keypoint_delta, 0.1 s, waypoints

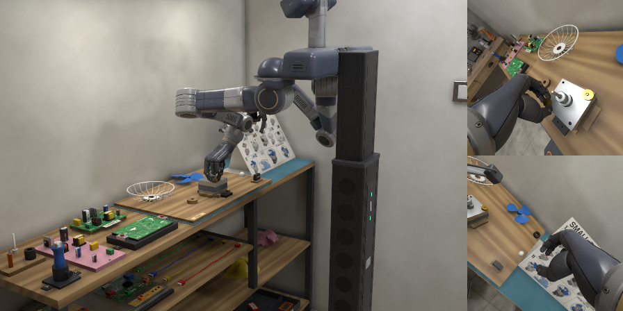R 88 434 2172, 0 100 0, -94 0 35, 29, tips 15 25 124, 24 69 125, 6 69 125, -10 41 66, -21 39 59. L -79 567 1904, 1 100 0, 85 0 53, 12, tips 16 -35 123, 23 -62 125, 6 -61 124, -10 -41 63, -21 -40 57. Base. Camera 1476, 0 24 97, 100 2 0

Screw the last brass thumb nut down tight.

R500500500495499501504500497t500501500i500500501m500500500r500500500l499500500 L499499500494500482508500517t501482493i499508497m500508496r500500497l501499498 B500500500
